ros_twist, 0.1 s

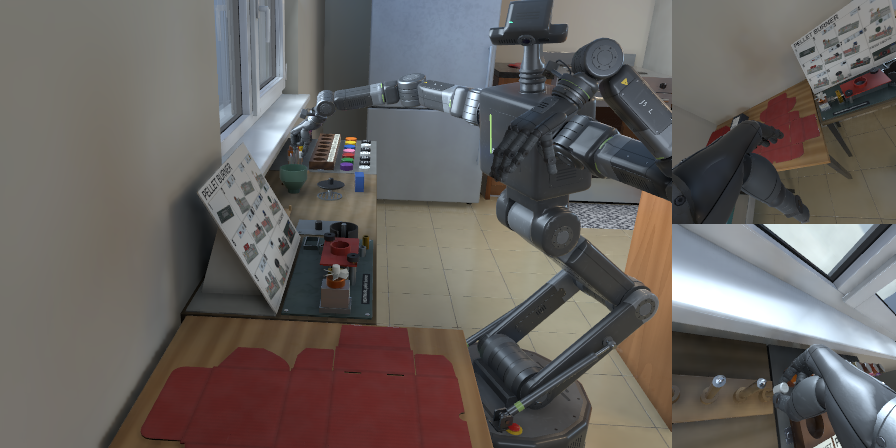R 471 -749 76, 0 0 -100, 59 -80 0, 3, tips 15 34 124, 16 60 125, 7 44 66, -10 40 59, -21 40 53. L 328 427 334, 0 0 -100, -100 0 0, 96, tips 15 12 123, 21 -106 124, 4 -106 125, -13 -107 122, -28 -104 102. Base. Camera 962 1341 630, -27 -89 -36, -96 28 2

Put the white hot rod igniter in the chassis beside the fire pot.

right_twist: {linear: {x: -0.069, y: 0.104, z: 0.141}, angular: {x: 0.00, y: 0.00, z: 0.00}}
right_gripper: {position: 0.000}
right_thumb: {thumb_x: 0.000, thumb_y: 0.000, thumb_z: 0.000}
right_index: {index_x: 0.000, index_y: 0.000, index_z: 0.000}
right_middle: {middle_x: 0.000, middle_y: 0.001, middle_z: -0.014}
right_ring: {ring_x: 0.000, ring_y: 0.000, ring_z: 0.000}
right_little: {little_x: -0.002, little_y: 0.005, little_z: -0.011}
left_twist: {linear: {x: 0.003, y: -0.003, z: 0.000}, angular: {x: 0.00, y: 0.00, z: 0.00}}
left_gripper: {position: 0.096}
left_thumb: {thumb_x: 0.000, thumb_y: 0.000, thumb_z: 0.000}
left_index: {index_x: 0.000, index_y: 0.000, index_z: 0.000}
left_middle: {middle_x: 0.000, middle_y: 0.000, middle_z: 0.000}
left_ring: {ring_x: 0.000, ring_y: 0.000, ring_z: 0.000}
left_little: {little_x: 0.000, little_y: 0.000, little_z: 0.000}
cmd_vel: {linear: {x: 0.000, y: 0.000}, angular: {z: 0.00}}
